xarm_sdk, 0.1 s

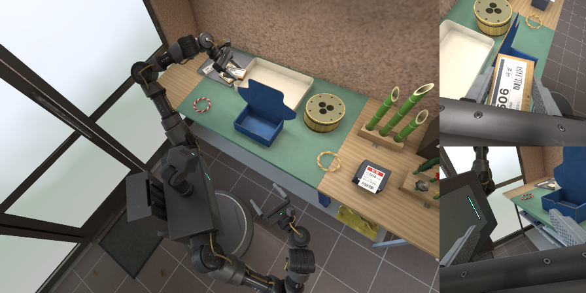R 356 -83 240, -34 94 -7, 94 34 -5, 110. L 410 474 382, 56 -44 -71, -61 -79 0, 57. Base. Camera 275 -332 1217, -4 47 -88, 96 -23 -17
right.set_servo_cartesian([355.8, -83.2, 239.8, -147.0, -85.2, 76.7])
right.set_gripper_position(850)
left.set_servo_cartesian([410.3, 474.0, 382.4, 179.7, -45.1, -37.7])
left.set_gripper_position(439)
base.move(0.0, 0.0, 0.0)

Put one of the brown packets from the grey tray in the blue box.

right.set_servo_cartesian([355.8, -83.3, 239.8, -147.3, -85.1, 77.0])
left.set_servo_cartesian([409.8, 468.5, 367.9, 178.8, -47.5, -37.0])
left.set_gripper_position(412)
base.move(0.1, 0.0, 0.0)
